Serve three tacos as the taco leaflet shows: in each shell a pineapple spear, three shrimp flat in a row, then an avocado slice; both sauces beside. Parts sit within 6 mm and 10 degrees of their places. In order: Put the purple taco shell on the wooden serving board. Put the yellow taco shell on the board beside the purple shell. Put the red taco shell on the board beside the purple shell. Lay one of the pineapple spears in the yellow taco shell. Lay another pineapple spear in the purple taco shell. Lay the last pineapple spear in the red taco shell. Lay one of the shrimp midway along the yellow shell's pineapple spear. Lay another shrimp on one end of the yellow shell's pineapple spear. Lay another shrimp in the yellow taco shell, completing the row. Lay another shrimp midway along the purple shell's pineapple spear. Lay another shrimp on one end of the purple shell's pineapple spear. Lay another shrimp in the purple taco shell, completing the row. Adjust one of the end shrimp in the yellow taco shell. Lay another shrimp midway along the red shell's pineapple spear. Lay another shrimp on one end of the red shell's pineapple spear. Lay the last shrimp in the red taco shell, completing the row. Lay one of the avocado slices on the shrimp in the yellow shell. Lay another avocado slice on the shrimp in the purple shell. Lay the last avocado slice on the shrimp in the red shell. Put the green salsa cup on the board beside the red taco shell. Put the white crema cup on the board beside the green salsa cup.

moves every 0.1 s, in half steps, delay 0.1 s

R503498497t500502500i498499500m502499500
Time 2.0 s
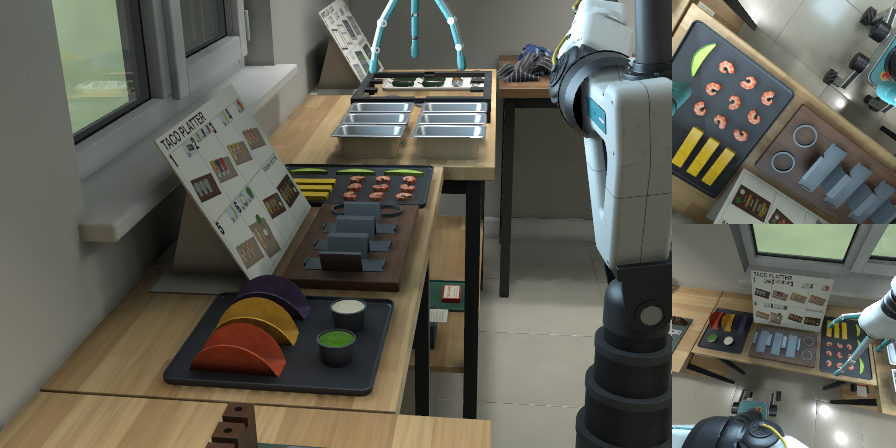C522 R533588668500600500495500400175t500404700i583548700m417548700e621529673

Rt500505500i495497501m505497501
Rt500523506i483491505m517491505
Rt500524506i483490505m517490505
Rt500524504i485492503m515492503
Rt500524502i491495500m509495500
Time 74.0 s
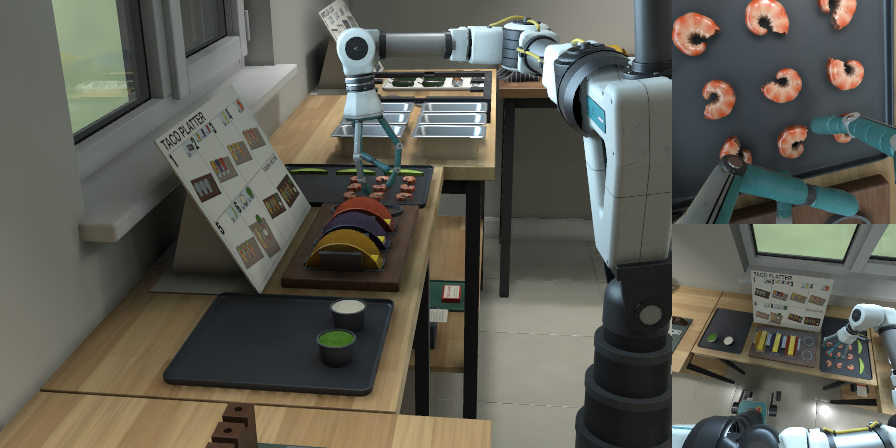C522 R510655680509599489560486421067t500553654i529517700m471517700e593587696

R500518498
R500512498
hold
R503500497
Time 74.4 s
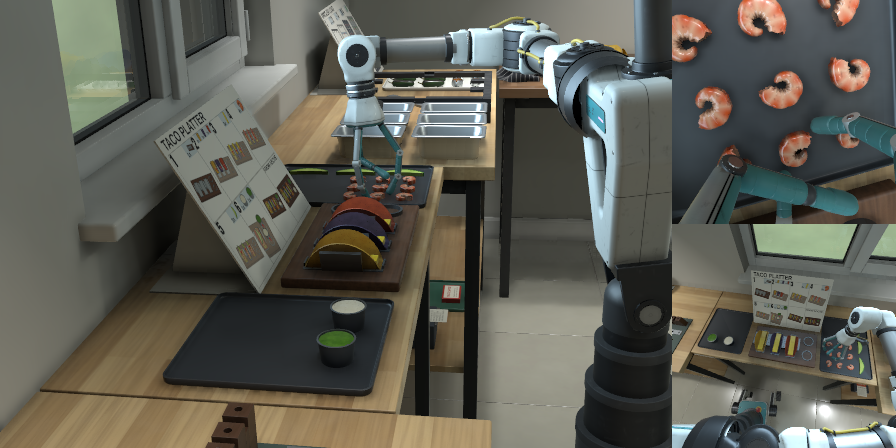C522 R510659680509599489558486420067t500553654i529517700m471517700e593587696

hold
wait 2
Ri497498500m503498500
hold
Ri496498500m503498500
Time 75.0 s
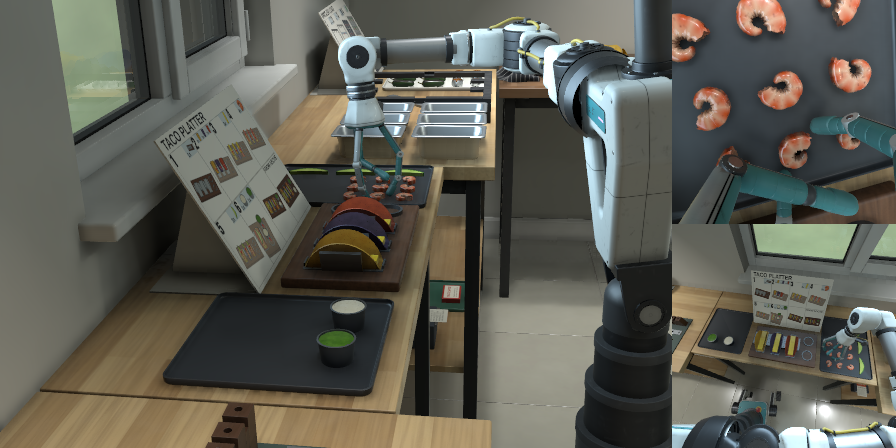C522 R510659680508599489558486420064t500553654i527516700m473516700e593587696

Ri496498500m503498500
Rm503498500
Ri497498500m503498500
Ri496498500m503498500
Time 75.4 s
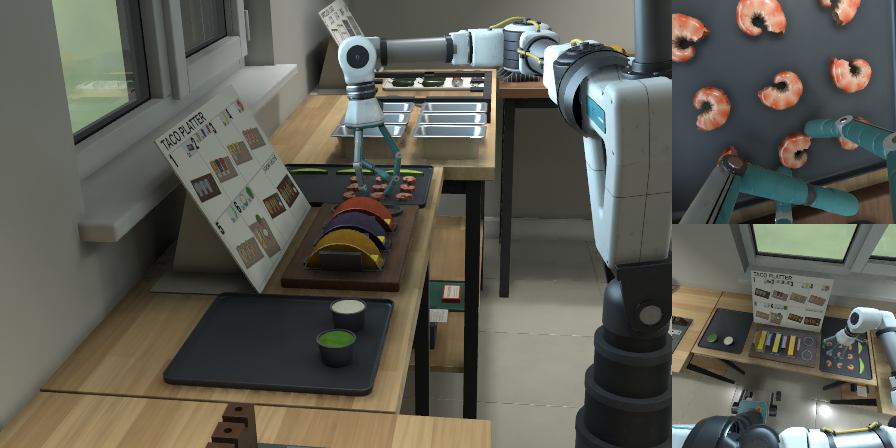C522 R510659680508599489558486420059t500553654i523514700m476513700e593587696

Ri496498500m503498500
Ri496498500m504499500
Ri495497499m505500500
Ri494497499m506500500
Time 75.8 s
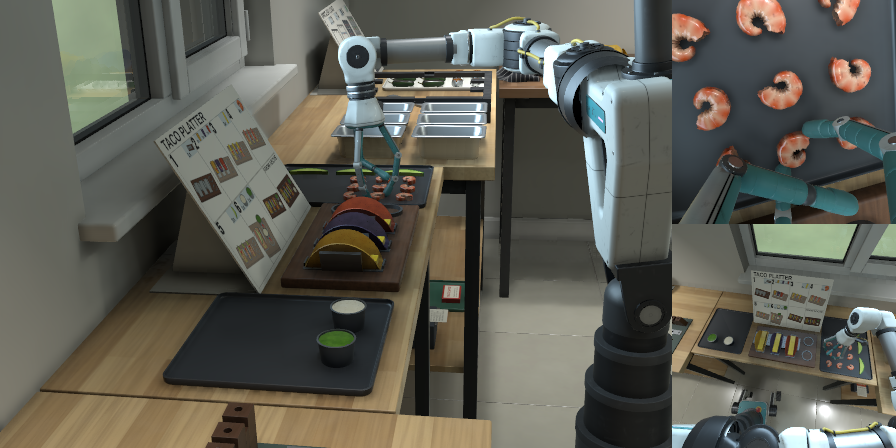C522 R510659680508599489558486420057t500553654i522512700m477512700e593587696

Rm507500499
Ri494499499
Ri493500499m505500499
R500484498
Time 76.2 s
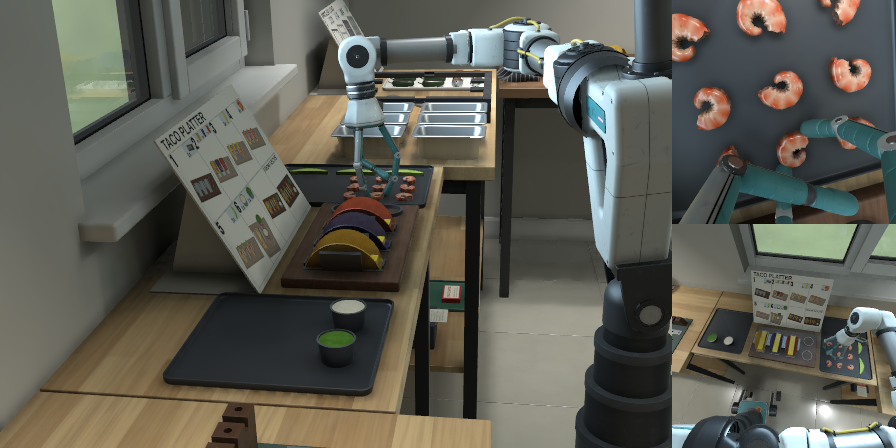C522 R510659680508599489558486420056t500553654i522511700m478513700e593587696

R501458496
R499424485500492500500
R498396467500480500500
R492398432500458500500
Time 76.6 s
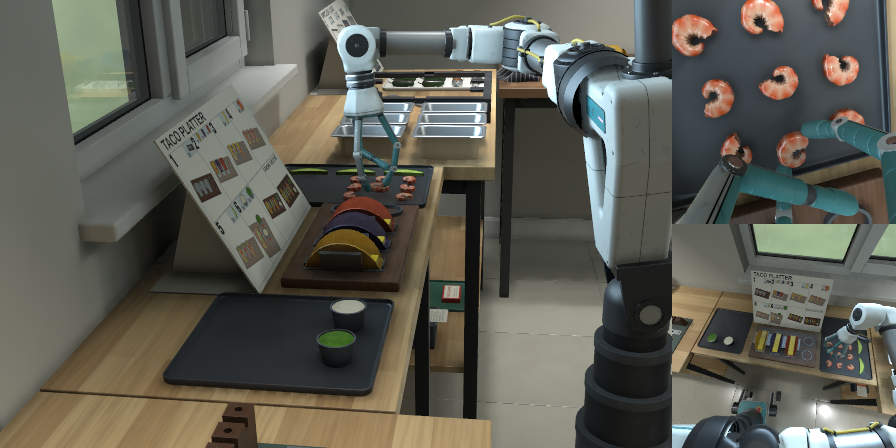C522 R510649678509599489562486423056t500553654i521512700m477513701e592586695

R484426395500434500500
R477458365502414499500
R474482345502400499500
R474492335500394498500e389502473
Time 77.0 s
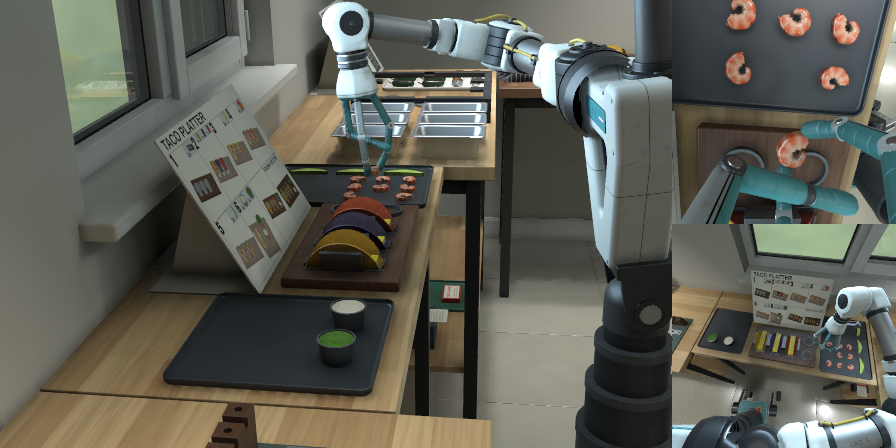C522 R506639658512599495590487458056t500553654i521512700m477513701e578586693

R475496331499392498500e381498463
R476496329498390500500
R476498329500390500500e371490440
R478500330500390500500e375468430
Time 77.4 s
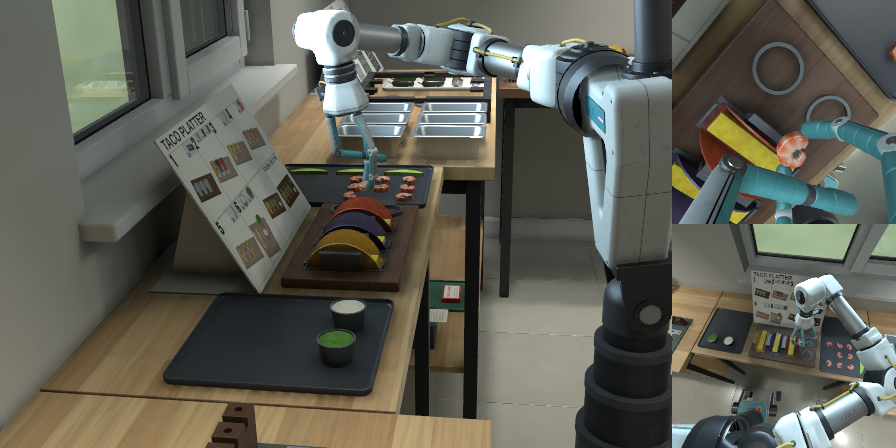C522 R501639630514599504596486522056t500553654i521512700m477513701e555586685

R477500332500392500500e381448422
R479498332498392500500e386446410
R481500335498392500500e389462399
R482500345498400500500e401474398
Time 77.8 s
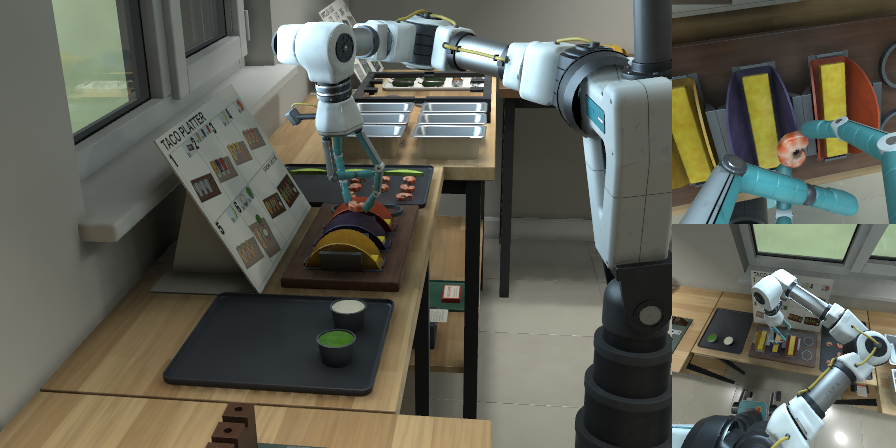C522 R496639601509599512562485577056t500553654i521512700m477513701e533577669

R484500364500412500500e422466407
R488498398500432500500e447470429
R493498435498456500500e470482456
R498498467498478500500e488496483
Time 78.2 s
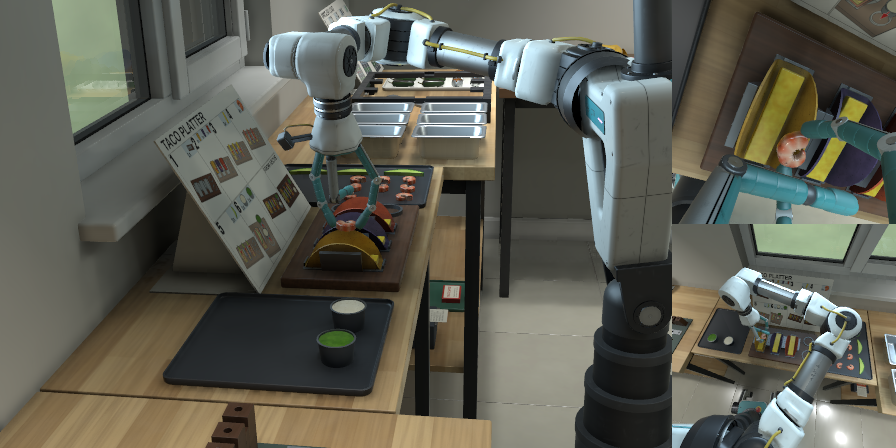C522 R493640582504599515523485596056t500553654i521512700m477513701e521572654

R499498485e497498495
Re501500502
R503498497500500502500
hold
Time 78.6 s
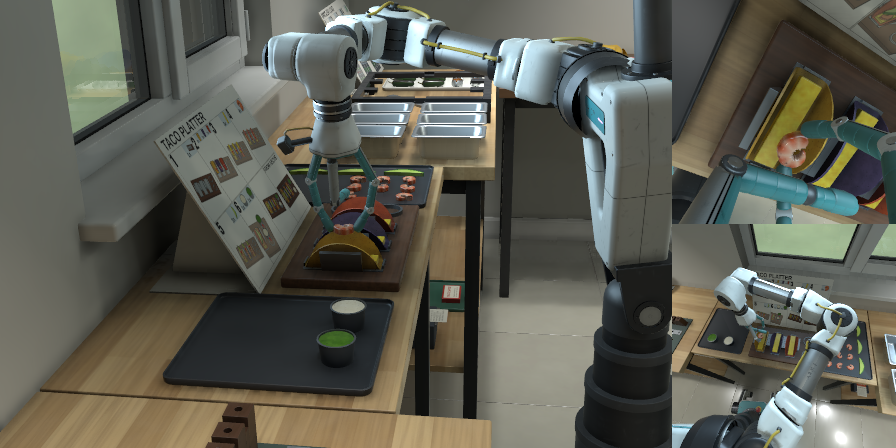C522 R493640580503599514519485597056t500553654i521512700m477513701e520571653

hold
R500508498
R500518498
R500532498500498500500
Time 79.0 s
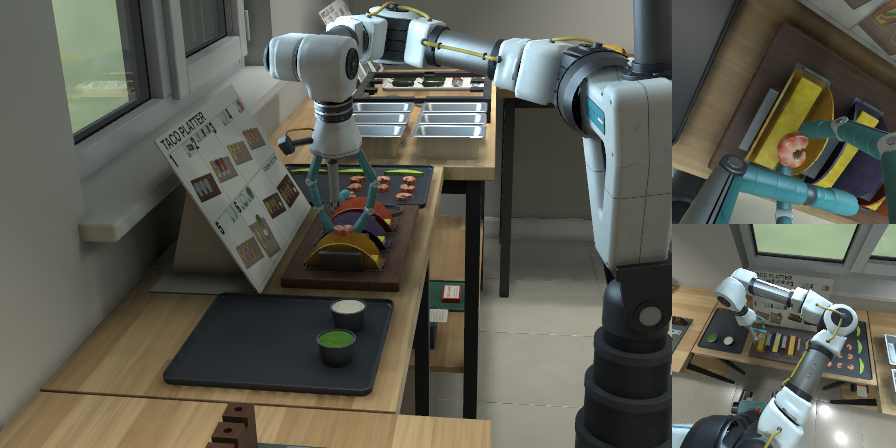C522 R493641580502599514519486597056t500553654i521512700m477513701e520572653

R500540498
R500540498
R500536498
R500524498
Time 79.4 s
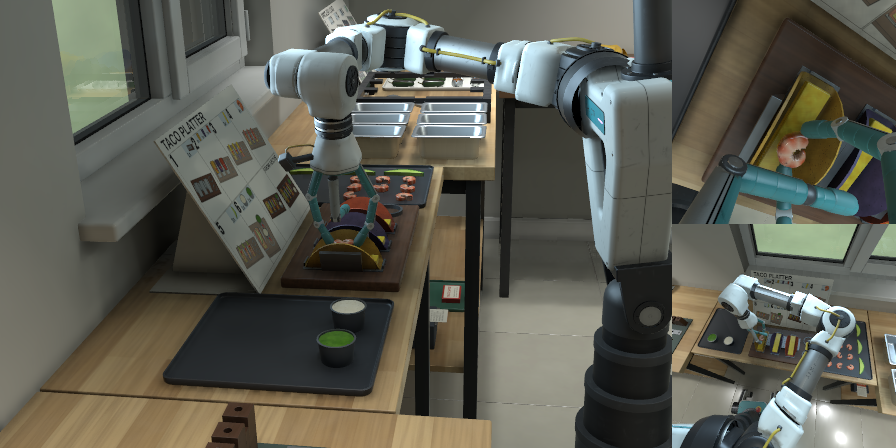C522 R493648580502599514519486597056t500553654i521512700m477513701e520576654

R500514498
R502506499
hold
hold
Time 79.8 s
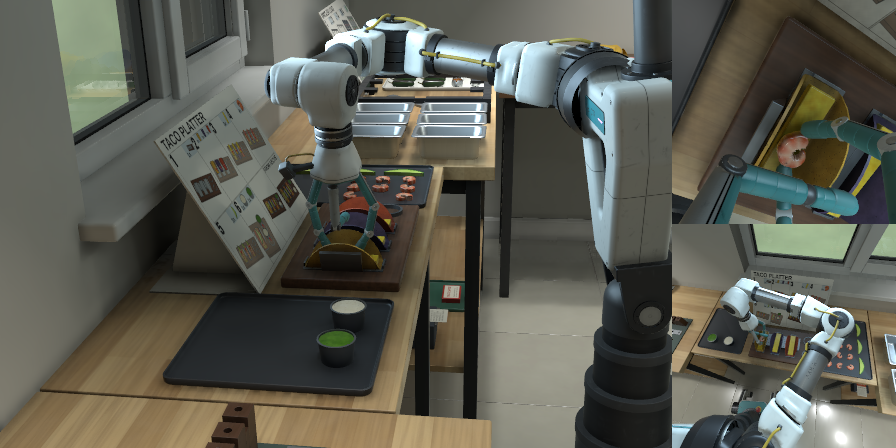C522 R492650581502599514519486597056t500553654i521512700m477513701e520577654

hold
Ri503502500m500500501
Rm500500501
Ri503502500m501500500
hold
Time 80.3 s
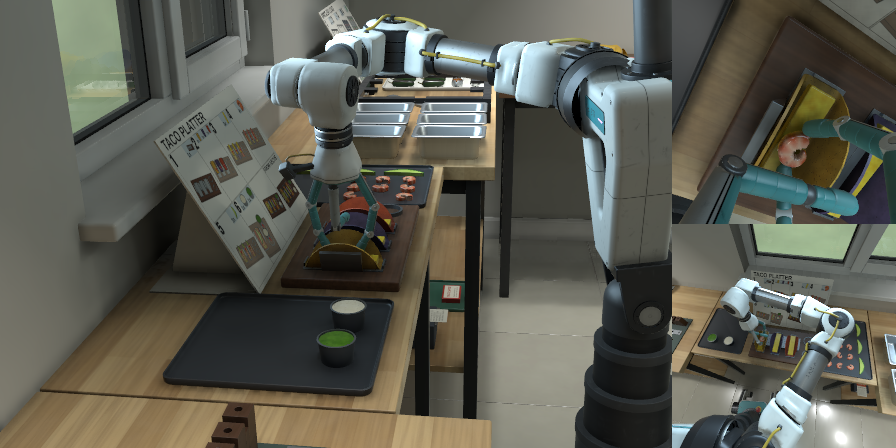C522 R492650581502599514519486597059t500553654i524513701m477513701e520577654

Ri499500500
Ri499499500
hold
Ri499499500
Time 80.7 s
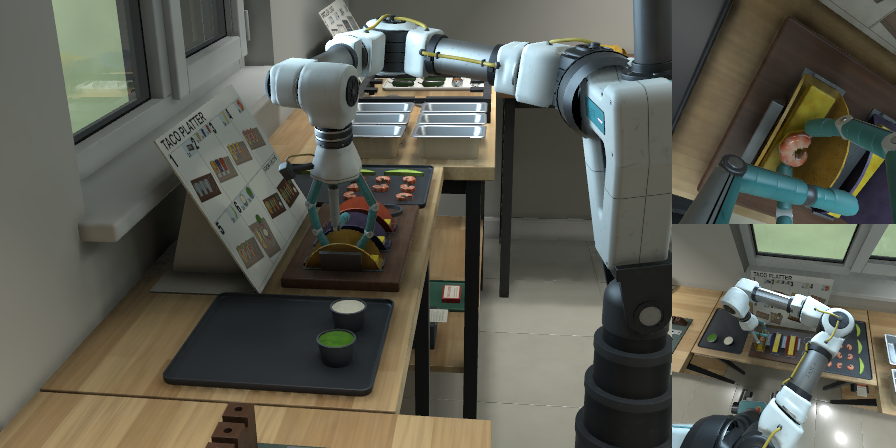C522 R492650581502599514519486597059t500553654i524513701m477513701e520577654

hold
hold
R503476497
R503456497i498500500
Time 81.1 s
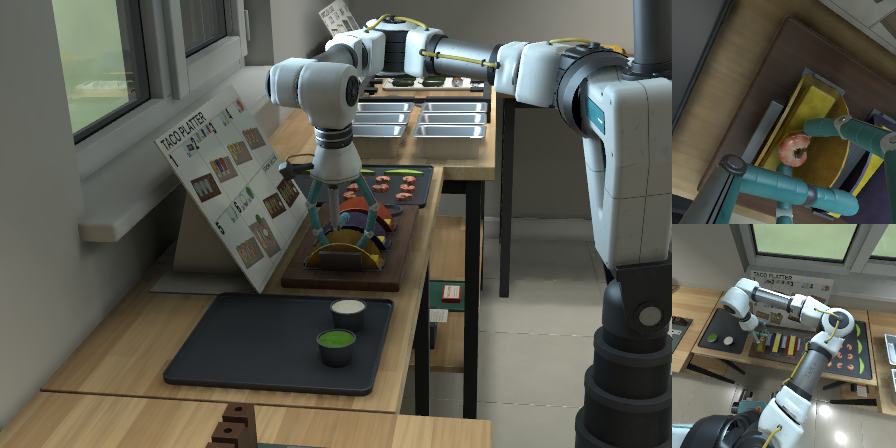C522 R492650581502599514519486597058t500553654i524513701m477513701e520576654

R503440497m500500499
R502440499500502500500i497500499
R503456505500506500500m500499499
R505476514500512500500m501499499
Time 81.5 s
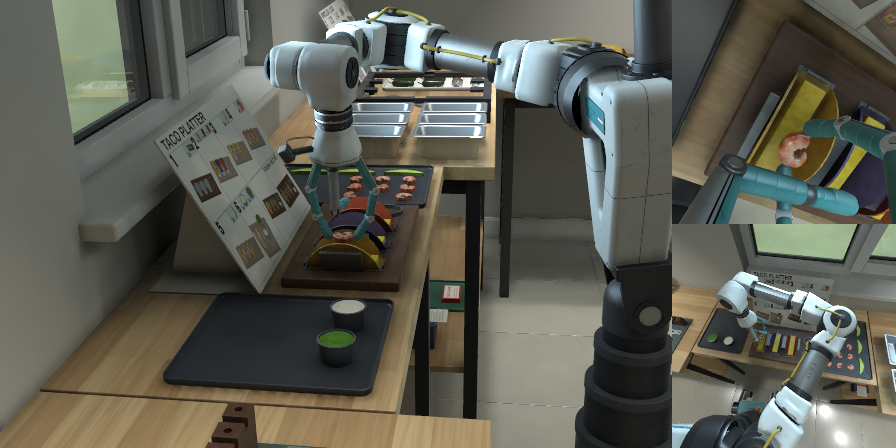C522 R493641580502599514519486597058t500553654i523513700m476513700e520572654

R515490541500532500500
R524496570500554500500m503499500
R534498605500580498500i500499501m504500501e573510588
R542498630502598499500i501499501e598508604
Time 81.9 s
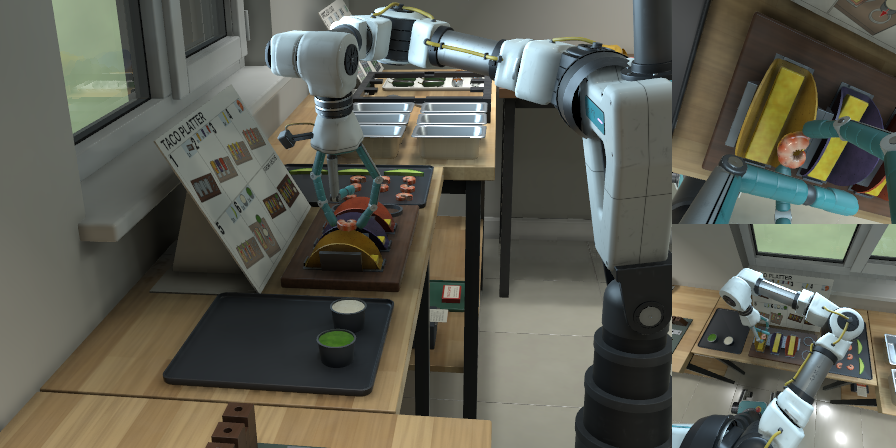C522 R495639589505599513540486591058t500553654i522513700m476513700e528573663

R545498643502610499500i501499501m505501501
R548498648502614499500
R548498648500614498500
R550498648500614498500
